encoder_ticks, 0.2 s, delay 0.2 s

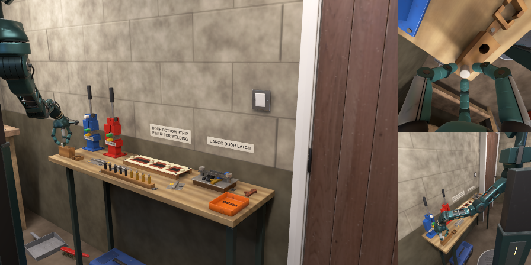R joints -108 46 46 -29 -63 -132, -56 573 80, 0 0 -100, -40 -92 0, 36, tips 0 -26 153, 23 13 153, -22 13 152. Torso joints 762. Base. Camera 907 -1239 577, -8 97 -23, 100 8 -1
819,2572,2576,1721,1328,548,36,0,-26,153,23,13,153,-22,13,152,762,0,0,2048

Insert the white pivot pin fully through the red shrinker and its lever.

820,2574,2559,1720,1345,552,36,0,-26,153,23,13,153,-23,13,152,762,0,0,2048
